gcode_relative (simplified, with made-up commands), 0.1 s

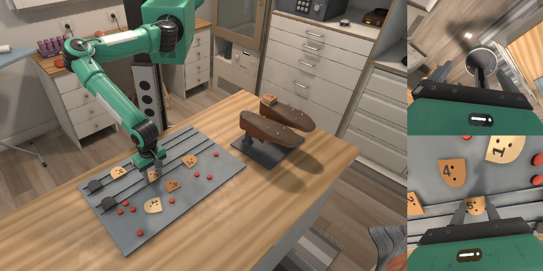R 106 -762 31, 0 1 -100, -66 -75 -1, 47. L 416 184 371, 0 0 -100, 0 -100 0, 110. Base. Camera 375 -1391 797, -9 75 -65, 99 12 0

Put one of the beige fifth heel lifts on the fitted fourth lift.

T1 G91 G1 X1.7 Y1.3 Z8.9 A0.0 B0.0 C0.0 S36.7
